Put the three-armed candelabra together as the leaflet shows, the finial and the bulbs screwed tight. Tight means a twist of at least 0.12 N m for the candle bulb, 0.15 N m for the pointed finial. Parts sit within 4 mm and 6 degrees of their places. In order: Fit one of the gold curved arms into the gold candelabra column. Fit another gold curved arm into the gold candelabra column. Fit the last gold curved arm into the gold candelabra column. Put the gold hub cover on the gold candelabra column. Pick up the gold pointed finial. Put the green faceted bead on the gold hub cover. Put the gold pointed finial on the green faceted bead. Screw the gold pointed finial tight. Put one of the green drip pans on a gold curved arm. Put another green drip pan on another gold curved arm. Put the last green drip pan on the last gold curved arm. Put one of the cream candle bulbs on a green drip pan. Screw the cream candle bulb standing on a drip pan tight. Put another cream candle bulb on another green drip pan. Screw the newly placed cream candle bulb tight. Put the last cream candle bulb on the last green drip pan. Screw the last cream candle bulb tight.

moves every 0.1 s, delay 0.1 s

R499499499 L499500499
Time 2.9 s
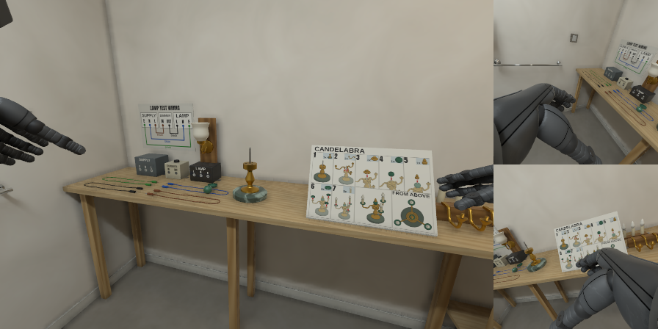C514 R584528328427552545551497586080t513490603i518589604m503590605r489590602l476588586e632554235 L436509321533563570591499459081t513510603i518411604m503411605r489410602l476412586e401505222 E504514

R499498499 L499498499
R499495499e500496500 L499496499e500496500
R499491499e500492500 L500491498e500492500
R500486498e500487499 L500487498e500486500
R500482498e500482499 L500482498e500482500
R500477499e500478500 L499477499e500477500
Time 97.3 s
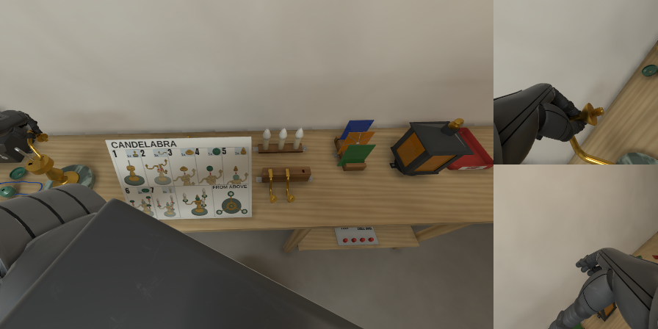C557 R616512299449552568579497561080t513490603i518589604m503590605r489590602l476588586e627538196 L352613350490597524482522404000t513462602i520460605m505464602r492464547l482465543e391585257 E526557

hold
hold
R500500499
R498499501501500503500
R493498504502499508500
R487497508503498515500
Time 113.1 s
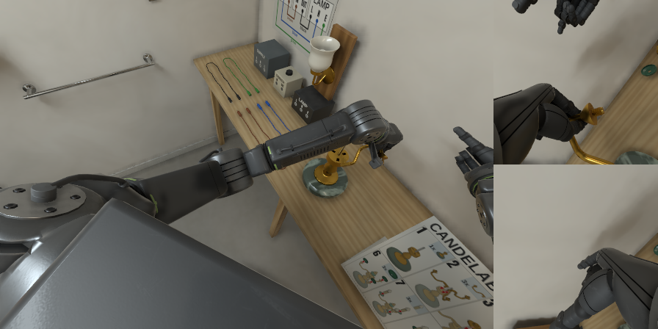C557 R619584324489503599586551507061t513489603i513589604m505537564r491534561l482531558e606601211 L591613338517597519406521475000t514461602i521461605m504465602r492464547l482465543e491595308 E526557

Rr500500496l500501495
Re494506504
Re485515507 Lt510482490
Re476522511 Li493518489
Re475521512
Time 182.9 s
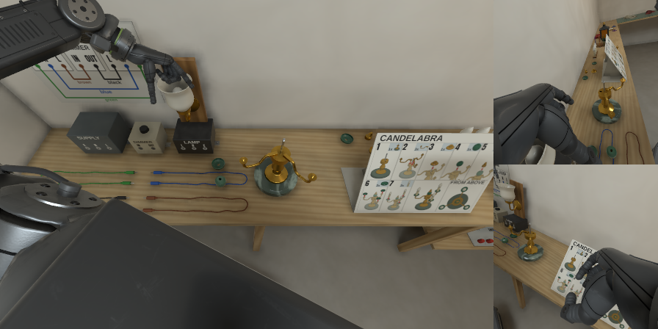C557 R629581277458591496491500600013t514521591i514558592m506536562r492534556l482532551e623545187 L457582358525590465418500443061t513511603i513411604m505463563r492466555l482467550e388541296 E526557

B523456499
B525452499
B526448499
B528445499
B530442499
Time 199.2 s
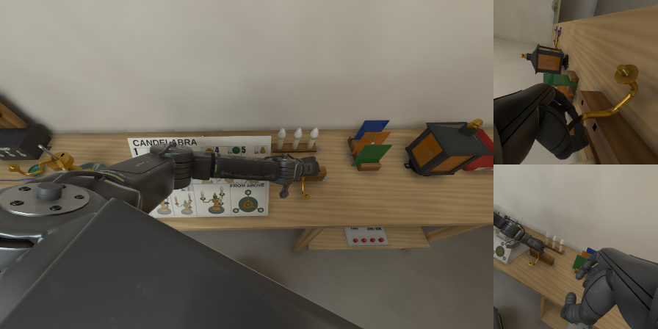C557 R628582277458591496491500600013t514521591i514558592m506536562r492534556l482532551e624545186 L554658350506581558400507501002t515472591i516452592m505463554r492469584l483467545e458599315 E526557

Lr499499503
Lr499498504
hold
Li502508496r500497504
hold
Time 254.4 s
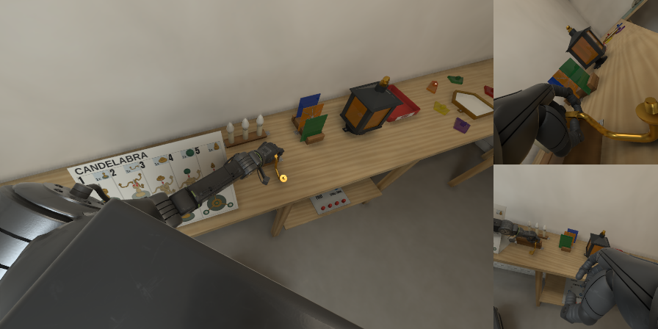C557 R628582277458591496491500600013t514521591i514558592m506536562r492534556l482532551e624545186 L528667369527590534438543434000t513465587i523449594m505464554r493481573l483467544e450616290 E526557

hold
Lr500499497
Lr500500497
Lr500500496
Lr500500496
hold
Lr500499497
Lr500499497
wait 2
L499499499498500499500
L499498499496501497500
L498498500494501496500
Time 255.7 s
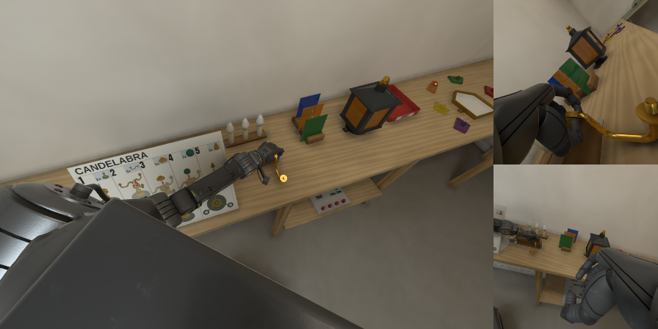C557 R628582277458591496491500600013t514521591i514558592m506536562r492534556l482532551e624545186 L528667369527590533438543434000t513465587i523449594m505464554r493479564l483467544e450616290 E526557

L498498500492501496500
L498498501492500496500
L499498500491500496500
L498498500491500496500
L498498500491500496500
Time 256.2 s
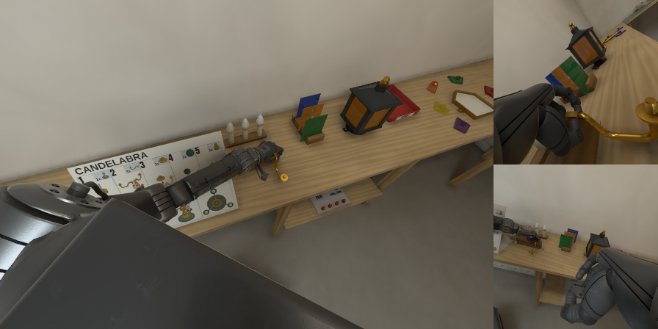C557 R628582277458591496491500600013t514521591i514558592m506536562r492534556l482532551e624545186 L529667369532592523440539430000t513465587i523449594m505464554r493479564l483467544e447614295 E526557

L498499500491500497500
L498499501491500497500
hold
hold
hold
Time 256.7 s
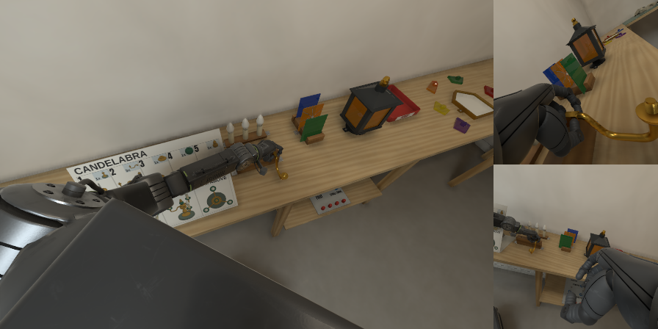C557 R628582277458591496491500600013t514521591i514558592m506536562r492534556l482532551e624545186 L528667369536592513442533426000t513465587i523449594m505464554r493479564l483467544e445610301 E526557

hold
hold
Lm500500505r500499497
hold
Lm500500505r500499497
Lm500499505r500499497
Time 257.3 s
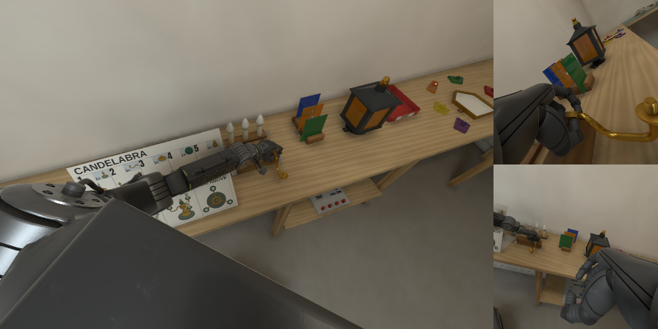C557 R628582277458591496491500600013t514521591i514558592m506536562r492534556l482532551e624545186 L528667369536592513442533426000t513465587i523449594m505464557r493479562l483467544e444610301 E526557

Lm500500505r500499497
Lm500501503r500498498
hold
hold
hold
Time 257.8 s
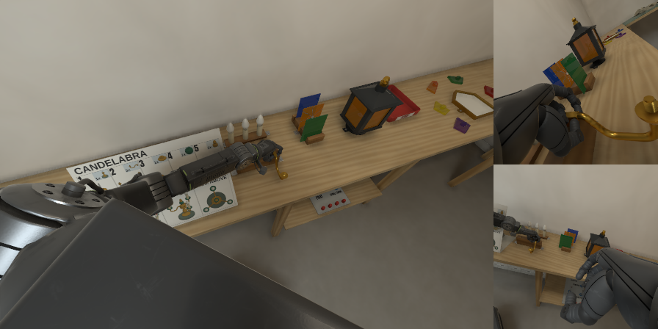C557 R628582277458591496491500600013t514521591i514558592m506536562r492534556l482532551e624545186 L528667369536592513442533426000t513465587i523449594m505465561r493476558l483467544e444610301 E526557

L499500500
L499501500
hold
hold
L498500500
hold
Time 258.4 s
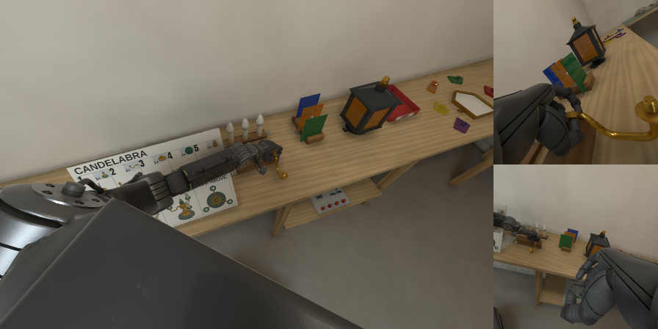C557 R628582277458591496491500600013t514521591i514558592m506536562r492534556l482532551e624545187 L528667369536592513442533426000t513465587i523449594m505465561r493476558l483467544e445610302 E526557

hold
L499499500m500498506r500499497
hold
Lm500498506r500499497
Lm500498506r500498498
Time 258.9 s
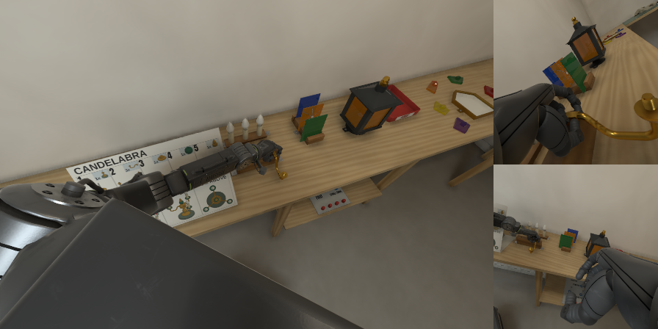C557 R628582277458591496491500600013t514521591i514558592m506536562r492534556l482532551e624545187 L528667369536592513442533426000t513465587i523449594m506465564r493475556l483467544e444610302 E526557

Lm499498506
Lm499498506r499498498
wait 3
L500501499
L500502499500501501500
L499503500
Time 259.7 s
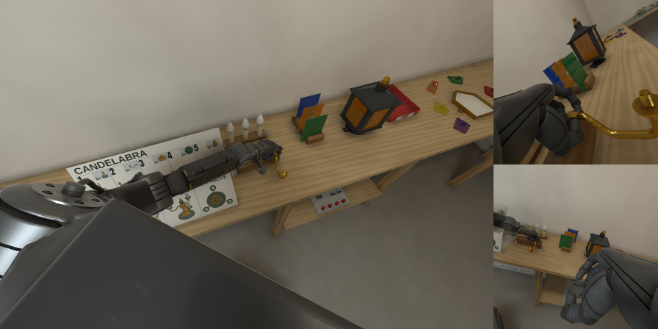C557 R628582277458591496491500600013t514521591i514558592m506536562r492534556l482532551e624545187 L528667369536592513442533426000t513465588i523448595m505464566r492473553l483467544e445610302 E526557

L499504500501500502500
L500504500m500501503r500498498
L500504500501500502500
Lm501502502r500498498
Lm501501503r500498498
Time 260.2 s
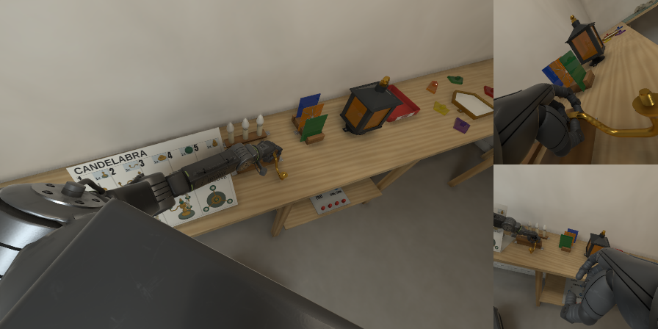C557 R628582277458591496491500600013t514521591i514558592m506536562r492534556l482532551e624545187 L528669370534593514441533426000t514465588i523448595m505466566r492471552l483467544e446610301 E526557

L499500499m500499504r500498498
Lm499498506
hold
hold
Lt501497498i498504498m500500502
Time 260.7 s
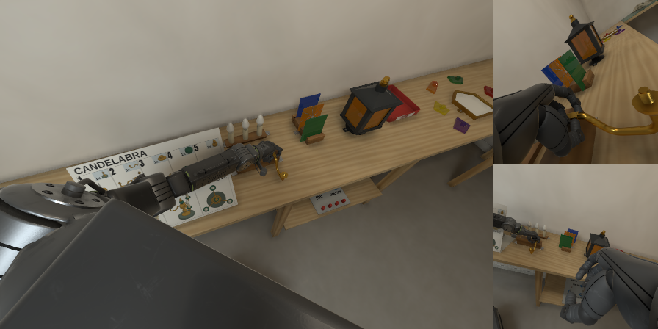C557 R628582277458591496491500600013t514521591i514558592m506536562r492534556l482532551e624545187 L528669370533593515441533426000t514465588i523449595m506467568r492469549l482467544e446610301 E526557

Lt500500499i500501500m500499500
Lt500501500i500499500
Lt500502500i500498499
Lt501502500i501498499m500500501
Lt500503500i500497499
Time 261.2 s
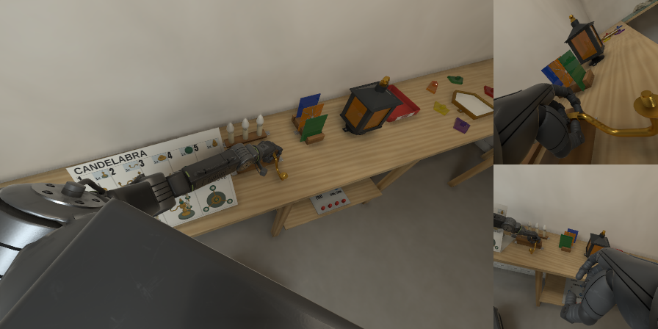C557 R628582277458591496491500600013t514521591i514558592m506536562r492534556l482532551e624545187 L528669370533593515441533426000t513467588i523446594m506466566r492469549l482467544e446610301 E526557

Lt500510502i496494499m500499498r500500501l500500501
Lt500512502i494491498m500498497r500499504l500500503
Lt500512502i493493498m499498498r500499503
Lt500508502i494496499m499498498r500499502l500500503
Lt500504500m499498498r500498503l500500502
Lt500502500i497501499m500498498
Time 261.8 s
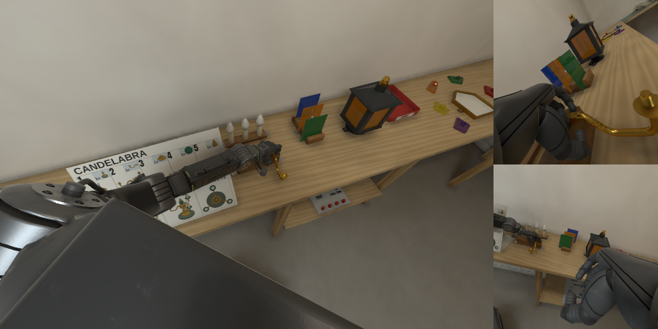C557 R628582277458591496491500600013t514521591i514558592m506536562r492534556l482532551e624545187 L528669370533593514441533426017t513480590i517438592m505465564r492468553l482467547e446610301 E526557

L499497499i499501499m500500499l500500502
L499494498
L500490496501500500500m500501501
L500487495
L500483494502500502500
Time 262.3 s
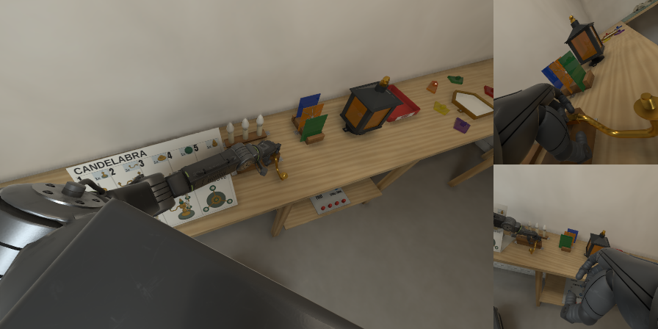C557 R628582277458591496491500600013t514521591i514558592m506536562r492534556l482532551e624545186 L528668369533593515441533426020t513483590i514438591m505463562r492466555l482467550e445610301 E526557

L499480495503500505500
L499476494504500508500
L498472493505500511500
L498469493505500512500
L497470494505500511500
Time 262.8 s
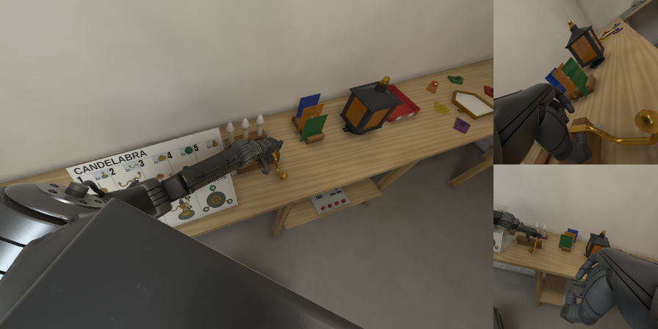C557 R628582277458591496491500600013t514521591i514558592m506536562r492534556l482532551e624545186 L528660367526595518438531428020t513483590i514438591m505464562r492466555l482467550e443612298 E526557

L497474494505500510500
L497479495504500508500
L498486497
L498492498
L499496499501500501500
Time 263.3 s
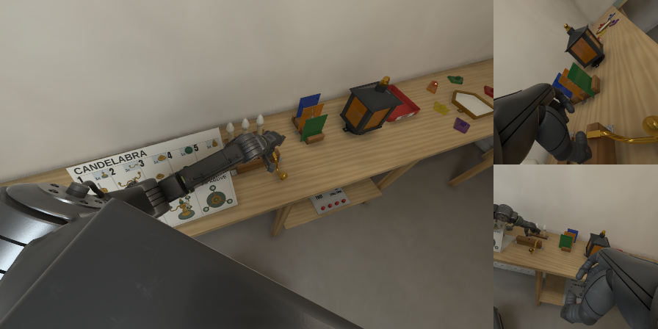C557 R628582277458591496491500600013t514521591i514558592m506536562r492534556l482532551e624545187 L527650365513596524434527430020t513483590i514438591m505464562r492466555l482467550e442612298 E526557

hold
hold
hold
L493495499499500499500
L486488498498500498500
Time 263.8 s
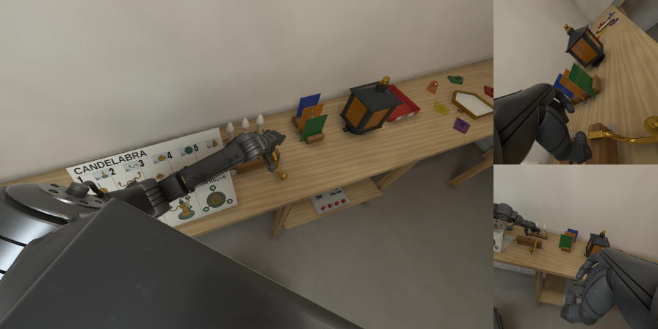C557 R628582277458591496491500600013t514521591i514558592m506536562r492534556l482532551e624545187 L527649365512596525434527430020t513483590i514438591m505464562r492466555l482467550e442612298 E526557

L477479498497500497500
L468470497496500495500e463485507
L459462496494500494500
L451455496493500493500
L445449495492500492500
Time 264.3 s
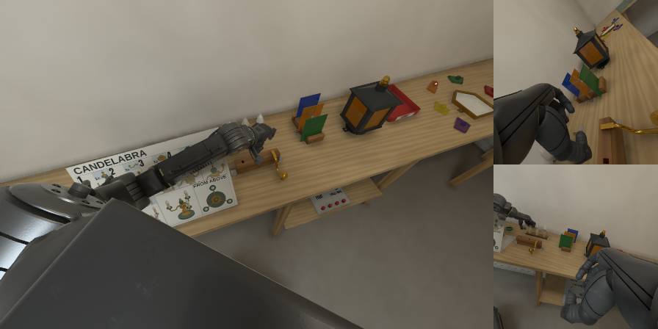C557 R628581277458591496491500600013t514521591i514558592m506536562r492534556l482532551e624545186 L516639364518596520436527428020t513483590i514438591m505464563r492466555l482467550e432607299 E526557

L442446495492500492500
L440444494492501491500
L440444494492501491500
L440443494492500491500
L441445494492500491500
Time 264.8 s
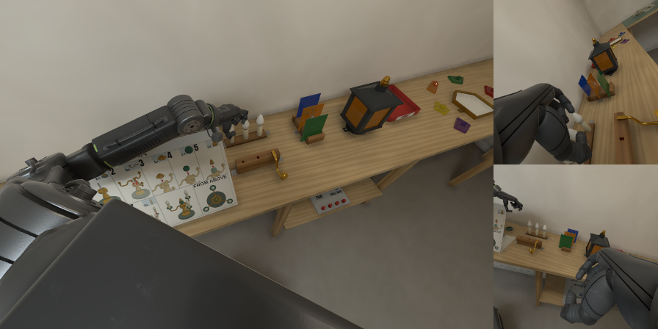C557 R628581277458591496491500600013t514521591i514558592m506536562r492534556l482532551e624545187 L494617362529595510439527425020t513483590i514438591m505464563r492466555l482467550e407589299 E526557

L451450495493500492500e457416489
L461458496494501494500e474457482
L468464496495501495500e487495477
L466465497495501495500
L458461496495500494500
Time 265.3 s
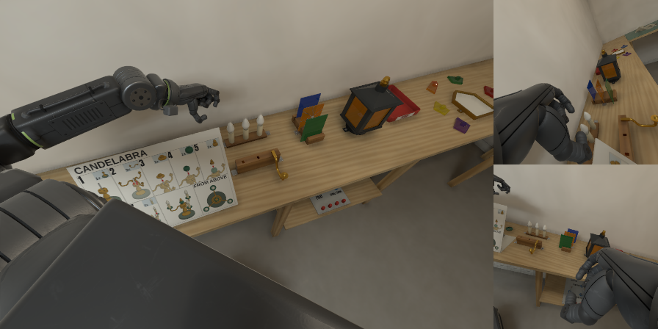C557 R628582277458591496491500600013t514521591i514558592m506536562r492534556l482532551e624545187 L476600360538592502441526423020t513483590i514438591m505464563r492466555l482467550e390565293 E526557

L454458495495500493500
L454460495495500493500
L461466495495500494500
L469474497496500496500
L479481498497500497500
